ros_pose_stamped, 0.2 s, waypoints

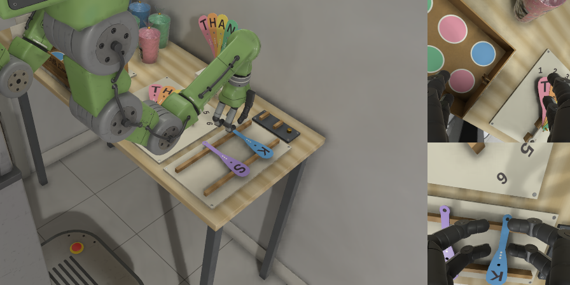R 509 -186 832, -1 1 -100, 99 16 -1, 21, tips 18 -18 130, 18 18 130, -18 18 131, -18 -18 131. L 405 232 912, 28 -3 -96, 59 -78 20, 126, tips 18 74 147, 18 -74 147, -18 -74 147, -18 74 147. Base. Camera -287 -766 1671, 57 45 -68, 68 -72 9
right_pose: {position: {x: 0.5093, y: -0.1858, z: 0.8316}, orientation: {x: -0.647, y: -0.762, z: 0.001, w: 0.007}}
right_gripper: {position: 0.0205}
right_thumb: {thumb_x: 0.0184, thumb_y: -0.0182, thumb_z: 0.1302}
right_index: {index_x: 0.0184, index_y: 0.0183, index_z: 0.1303}
right_middle: {middle_x: -0.0184, middle_y: 0.0184, middle_z: 0.1308}
right_ring: {ring_x: -0.0184, ring_y: -0.0183, ring_z: 0.1310}
left_pose: {position: {x: 0.4048, y: 0.2320, z: 0.9120}, orientation: {x: 0.935, y: 0.325, z: 0.127, w: 0.062}}
left_gripper: {position: 0.1261}
left_thumb: {thumb_x: 0.0184, thumb_y: 0.0740, thumb_z: 0.1466}
left_index: {index_x: 0.0184, index_y: -0.0741, index_z: 0.1465}
left_middle: {middle_x: -0.0184, middle_y: -0.0741, middle_z: 0.1465}
left_ring: {ring_x: -0.0184, ring_y: 0.0741, ring_z: 0.1465}
base: {forward: 0.0000, left: 0.0000, turn_left: 0.000}

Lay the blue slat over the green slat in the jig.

right_pose: {position: {x: 0.5228, y: -0.2116, z: 0.8136}, orientation: {x: -0.708, y: -0.706, z: -0.001, w: 0.001}}
right_index: {index_x: 0.0184, index_y: 0.0184, index_z: 0.1303}
right_middle: {middle_x: -0.0184, middle_y: 0.0182, middle_z: 0.1307}
right_ring: {ring_x: -0.0184, ring_y: -0.0184, ring_z: 0.1310}
left_pose: {position: {x: 0.4048, y: 0.2318, z: 0.9122}, orientation: {x: 0.935, y: 0.326, z: 0.128, w: 0.060}}
base: {forward: 0.0001, left: 0.0003, turn_left: 0.000}
